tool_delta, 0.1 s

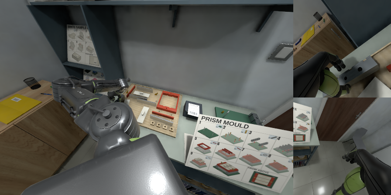R 438 219 -302, 0 100 0, 91 0 42, 96, tips 15 -12 123, 21 106 124, 4 106 125, -13 107 122, -28 104 102. L -248 569 575, 0 100 1, 93 1 -36, 44, tips 15 -18 124, 23 -76 126, 6 -76 126, -10 -40 66, -21 -39 59. Base. Head 66 43. Camera 1430, 0 68 73, 100 0 0

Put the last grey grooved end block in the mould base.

R500500500500500500500t500500500 L500499518500500500501t500500500i500500500m500499500r500500500l501500500 B500500500
